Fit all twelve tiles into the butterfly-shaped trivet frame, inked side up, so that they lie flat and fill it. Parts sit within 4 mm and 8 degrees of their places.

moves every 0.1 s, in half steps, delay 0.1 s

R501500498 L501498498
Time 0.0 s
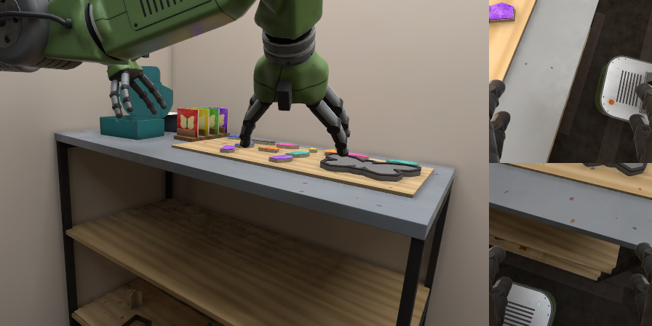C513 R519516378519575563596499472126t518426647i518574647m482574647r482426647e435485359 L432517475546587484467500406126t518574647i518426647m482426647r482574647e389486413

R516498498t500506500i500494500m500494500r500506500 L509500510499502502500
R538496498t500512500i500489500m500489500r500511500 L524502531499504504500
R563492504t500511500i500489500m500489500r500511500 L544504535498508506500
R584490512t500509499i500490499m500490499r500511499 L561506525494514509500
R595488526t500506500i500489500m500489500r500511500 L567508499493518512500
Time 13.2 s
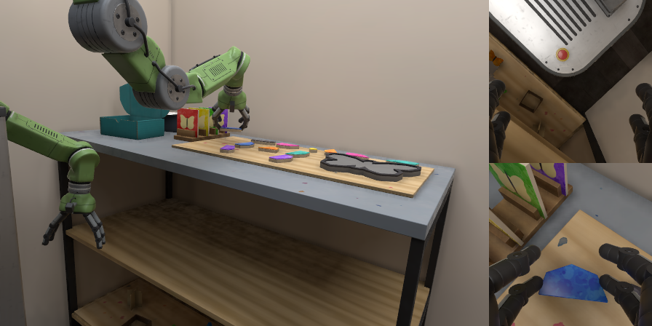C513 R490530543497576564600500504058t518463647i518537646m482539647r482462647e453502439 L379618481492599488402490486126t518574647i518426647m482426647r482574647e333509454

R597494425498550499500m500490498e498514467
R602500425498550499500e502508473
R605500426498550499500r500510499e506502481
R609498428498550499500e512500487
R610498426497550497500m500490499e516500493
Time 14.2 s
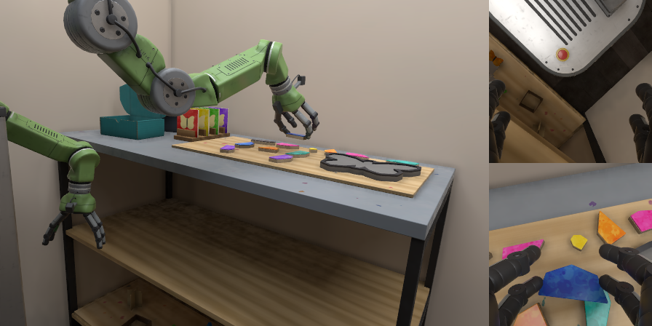C513 R546528501549577540564499423058t518463647i518537646m482538647r482462647e458504429 L379618481492599489402490486126t518574647i518426647m482426647r482574647e333509453

R571498393499550497500m500488499e513500488
R569498392499552497500e516498492
R571500393499552497500r500512498e524494494
R572500397496550499500e532490500
R575502401496550499500m500487498e542484504
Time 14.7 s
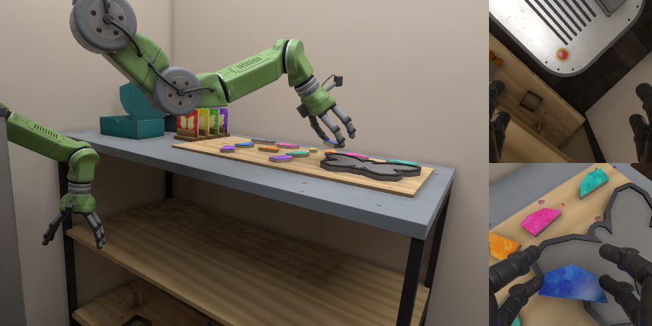C513 R566528471563577513522499403058t518463647i518537646m482538647r482462647e463503426 L379618481492599489402490486126t518574647i518426647m482426647r482574647e333509453

R578506404498552499500r500513498e552480506
R574510413498548499500e554478505
R562514426498540499500e552480506 Le498500499
R548512446497530497500m500486498
R529510466497518492500
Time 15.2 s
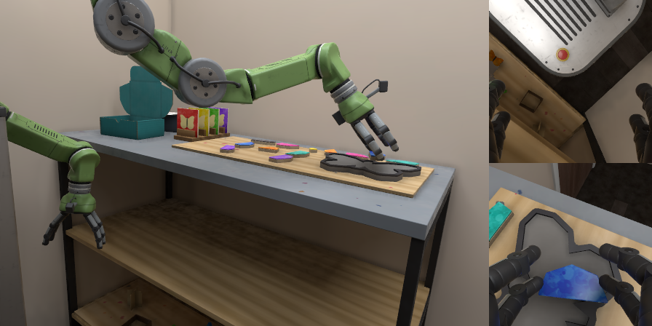C513 R585531446562577485479497402058t518463647i518537646m482538647r482462647e476498427 L379618481492599489402490486126t518574647i518426647m482426647r482574647e333509453

R514504482497510492500
R503500493
Rm500485497r500514498
hold
hold
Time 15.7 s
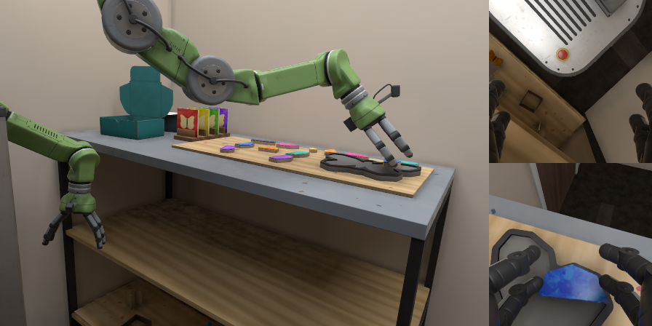C513 R590533441563574478470497405058t518463647i518537646m482538647r482462647e479497427 L379618481492599489402490486126t518574647i518426647m482426647r482574647e333509453

hold
hold
Rm500485497
R496496500r500515498
hold
R497498501m500484498
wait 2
R495500496t500498500i500503500m500487498r500513498
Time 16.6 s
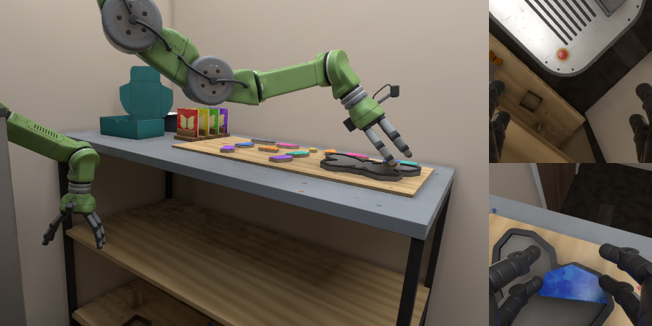C513 R590533441563574478470497405058t518463647i518537646m482538646r482462647e479497427 L379618481492599489402490486126t518574647i518426647m482426647r482574647e333509453

R493502495
R494508498503502499500t500498500r500512498
R496512499m500488498
R496514499500500500500
R498510499r500512498
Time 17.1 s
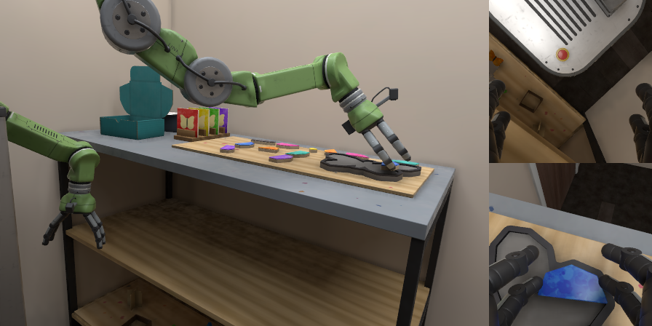C513 R589535441563574478469498405063t518461647i518539646m482538646r482462647e478498427 L379618481492599489402490486126t518574647i518426647m482426647r482574647e333509453

R500504500m500489498r500511498
R499498497m500489499
hold
R499498497m500490499
Rr500510499
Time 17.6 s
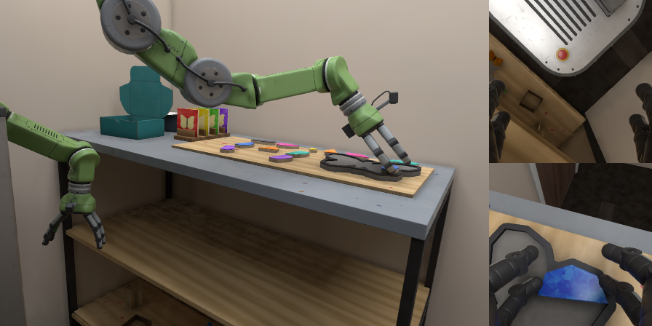C513 R589536441563574478470497405063t518461647i518539646m482538646r482462646e478498427 L379618481492599489402490486126t518574647i518426647m482426647r482574647e333509453

hold
Rm500490499
Rt500495500i500505500m500496500r500504500
R496498499500502500500t500493500i500507500m500499500r500501500
Ri500506500m500501500r500499500
Rm500502500r500499500
